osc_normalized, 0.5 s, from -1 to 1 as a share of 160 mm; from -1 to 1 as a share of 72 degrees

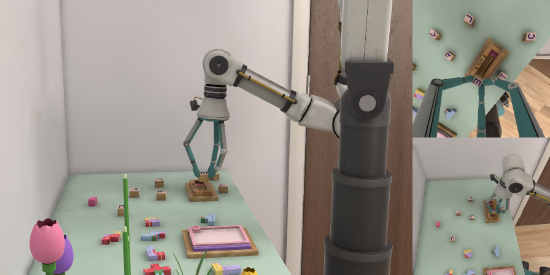R 381 -235 68, 7 4 -100, -92 -39 -9, 15, tips 0 -27 200, 6 4 199, -6 4 199. Base. Camera 71 1223 466, 21 -96 -20, -98 -21 0

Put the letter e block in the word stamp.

[0.007, -0.001, -0.018, 0.002, 0.002, -0.017, 1.00, 0.000, 0.000, 0.000, 0.000, 0.000, 0.000, 0.000, 0.000, 0.000, 0.000, 0.000, 0.000]
